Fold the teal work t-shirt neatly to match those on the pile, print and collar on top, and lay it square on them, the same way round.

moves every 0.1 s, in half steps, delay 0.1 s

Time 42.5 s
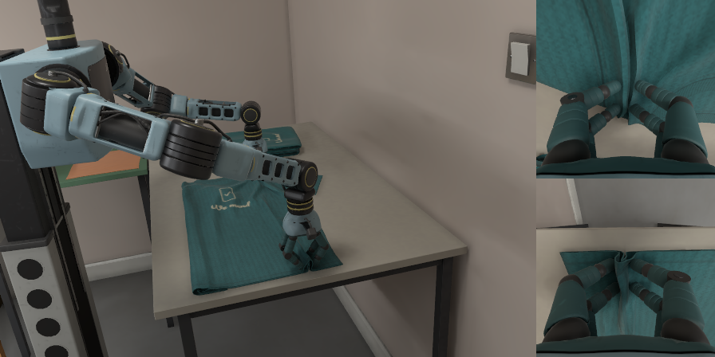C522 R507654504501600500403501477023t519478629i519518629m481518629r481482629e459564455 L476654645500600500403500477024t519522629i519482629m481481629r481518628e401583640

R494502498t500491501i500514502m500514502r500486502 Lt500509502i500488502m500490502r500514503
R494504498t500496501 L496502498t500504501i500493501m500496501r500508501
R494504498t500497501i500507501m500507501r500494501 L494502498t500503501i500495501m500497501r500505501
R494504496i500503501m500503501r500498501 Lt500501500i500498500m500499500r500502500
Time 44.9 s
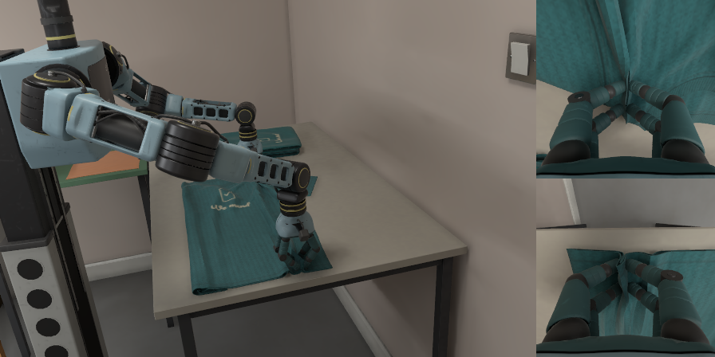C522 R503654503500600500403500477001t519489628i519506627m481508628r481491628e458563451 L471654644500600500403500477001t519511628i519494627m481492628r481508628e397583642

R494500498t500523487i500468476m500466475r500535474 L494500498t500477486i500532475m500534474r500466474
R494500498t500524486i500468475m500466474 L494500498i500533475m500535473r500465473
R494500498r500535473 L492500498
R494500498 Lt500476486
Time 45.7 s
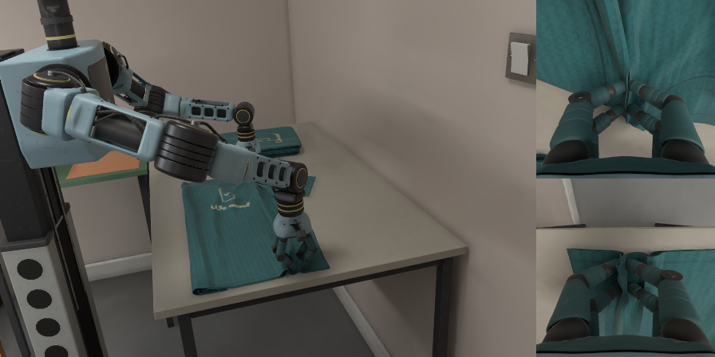C522 R501654503500600500403500477001t519489628i519506627m481508628r481491628e458563450 L470654644500600500403500477000t519510628i519494627m481492628r481508628e395582642

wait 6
R496488498 L496488498
R494476496 L492476498
R492464496 L490464498
R488458494e502474484 L488458498
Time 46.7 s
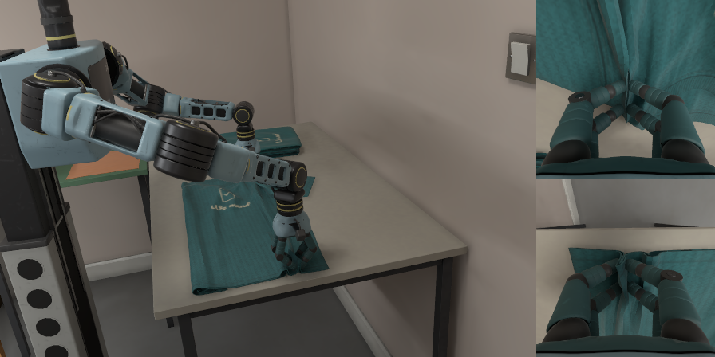C522 R501653502500600500403500477001t519489628i519506627m481508628r481491628e458562449 L470653644500600500403500477000t519510628i519494627m481492628r481508628e394581643

R486456494 L486456498
R484456492 L484454498
R482456492500500502500 L480454498500500502500
R478454490500500504500 L476452498
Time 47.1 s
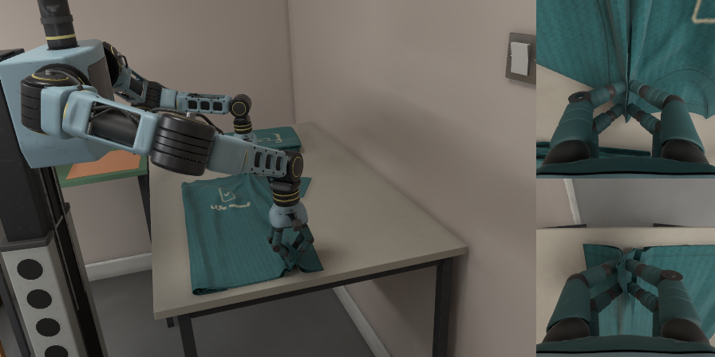C522 R499646502501600500403501477001t519489628i519506627m481508628r481491628e458557445 L468646644500600500403500477000t519510628i519494627m481492628r481508628e391578646

R474452490498500506500 L472452496498500506500
R470452488498500508500 L468450496498500506500
R468452488498500508500 L466450494498500508500
R466452488498500508500 L464450494498500508500
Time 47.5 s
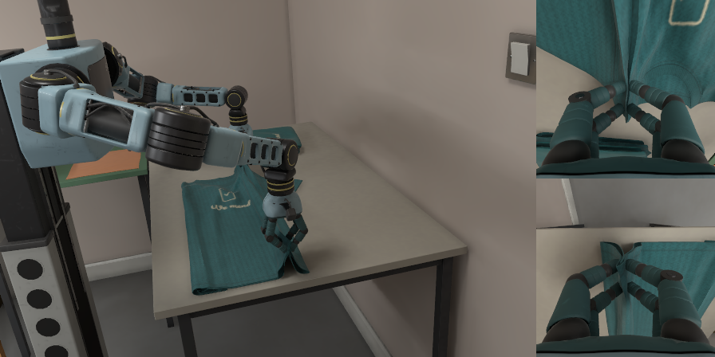C522 R495638500497600499403497477001t519489628i519506627m481508628r481491628e457554441 L463638643497600499403497477000t519510628i519494627m481492628r481508628e388573649

R464450488498500508500 L462450492498500508500
R462450488498500508500 L460450492498500508500
R460452488498500508500 L458452492498500510500
R458452488498500510500 L458450492498500510500
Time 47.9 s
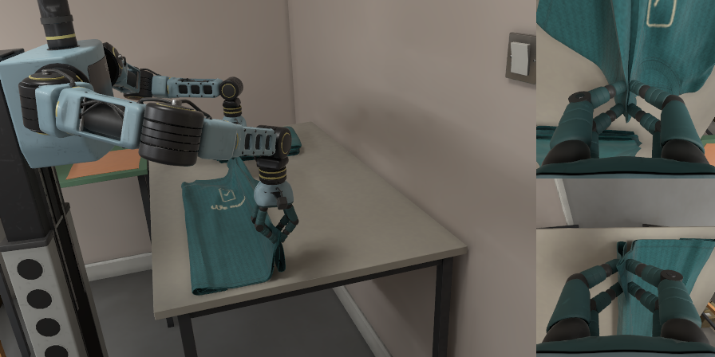C522 R489630498493600498403493477001t519489628i519506627m481508628r481492628e455550437 L457630642493600499403493477000t519510628i519494627m481492628r481508628e385568652

R456452488498500510500 L456452492498500510500
R454452486498500510500 L454450492498500510500
R452454486498500510500 L452452490498500510500
R452454486498500510500 L452452490496500510500
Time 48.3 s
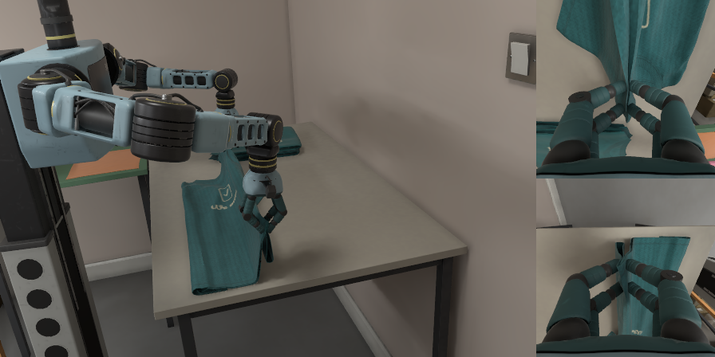C522 R483623497489599497403489477001t519489628i519506627m481508628r481492628e453547433 L451623641489599498403488477000t519510628i519494627m481492628r481508628e381560654

R452456488498500510500 L450454490496500510500
R452458488498500510500 L452456490496500510500
R452458488498500510500 L450456488498500510500e504350504
R452458486498500510500e488478482 L450458486498500510500
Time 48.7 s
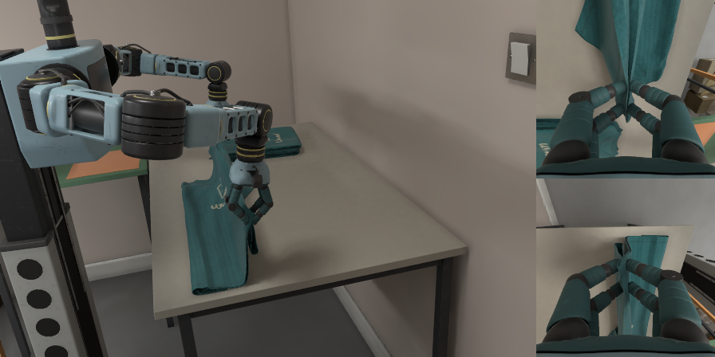C522 R476617495485599496404484477001t519489628i519506627m481508628r481492628e451545429 L444617640484599496404483477000t519511628i519494627m481492628r481509628e380543657

R452460486498500512500 L450458488498500510500
R452462486498500512500 L448458490496498510500
R452464488498500510500 L448462490496498508500
R452466490498500510500 L448464492496500508500
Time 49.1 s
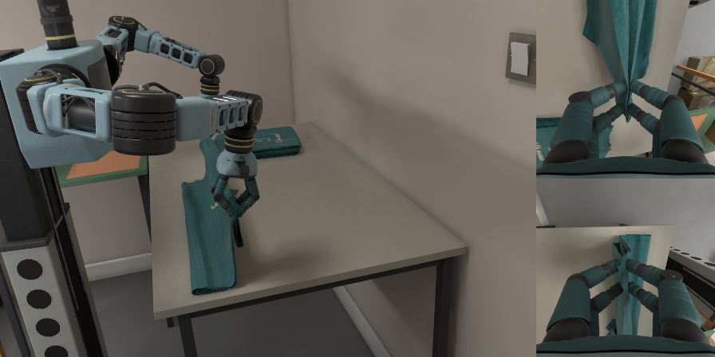C522 R468610493479598495405478477001t519489628i519506627m481508628r481492628e448542426 L436610637478597495405478477000t519511628i519494627m481492628r481509628e379525654

R452470488498500508500 L450470490498500508500r500464473
R452474488498500508500i500467475 L452474490498500508500
R454478488498500506500 L454478490
R454482488498500506500 L454480490498500506500
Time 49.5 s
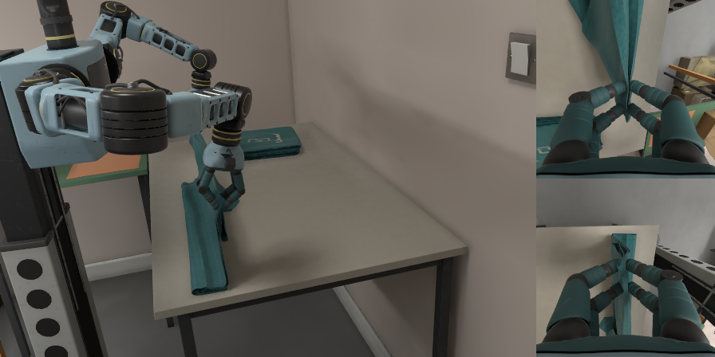C522 R461606491475597494406475478001t519489628i519506627m481508628r481492628e446541424 L429606636475597494406474478000t519511628i519494627m481492628r481509628e375516651

R454486488498500506500 L454484490498500506500
R456488488 L456486490m500535473
R458490490500500504500 L458490490
R462492490500500504500 L462492490500500504500
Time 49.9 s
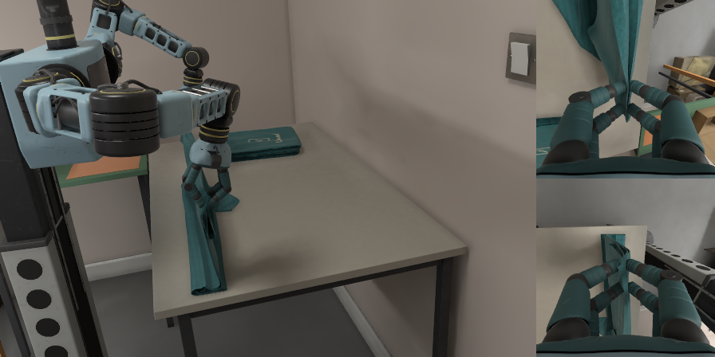C522 R454603490473596493407472478001t519489628i519506627m481508628r481492628e443541421 L422603634473596493407472478000t519511628i519494627m481492628r481509628e372511648

L472494494r500464472
R484498496
hold
hold
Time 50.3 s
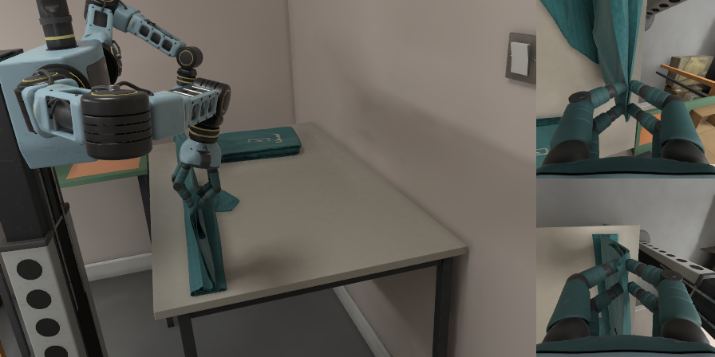C522 R450603489471596494407471478001t519489628i519506627m481508628r481492628e442541420 L418603633471596493407471478000t519511628i519494627m481492628r481509628e370509647

hold
hold
hold
hold
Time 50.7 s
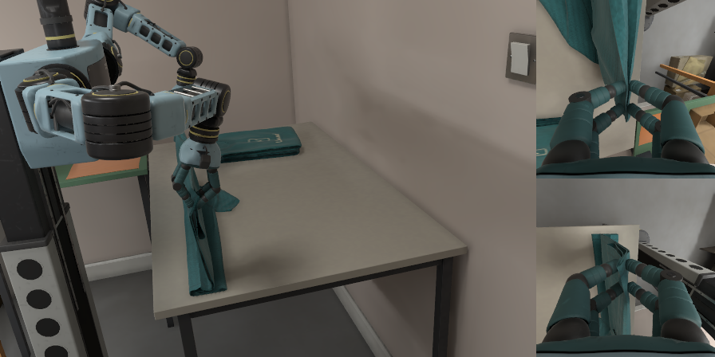C522 R450603489471596493407471478001t519489628i519506627m481508628r481492628e442541420 L418603633471595493407470478000t519511628i519494627m481492628r481509628e370509647

L498498498
hold
hold
hold
hold
